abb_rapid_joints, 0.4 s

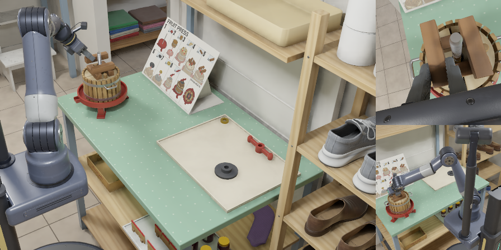R joints -61 31 80 -41 56 82, 426 403 1082, 62 -1 -79, -3 -100 -1, 24. Torso joints 523. Base. Camera -313 -1351 2093, 47 66 -59, 82 -57 2
MoveAbsJ [-60.6,30.8,80.0,-40.6,56.5,81.7], vmax, fine, tool0;
g_MoveTo 24.0;
Set_torso [522.7];
Set_base [0.0,0.0,0.0];

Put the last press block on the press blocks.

MoveAbsJ [-59.9,31.6,81.9,-40.3,53.9,82.0], vmax, fine, tool0;
g_MoveTo 0.0;
Set_base [0.0,-0.1,0.0];
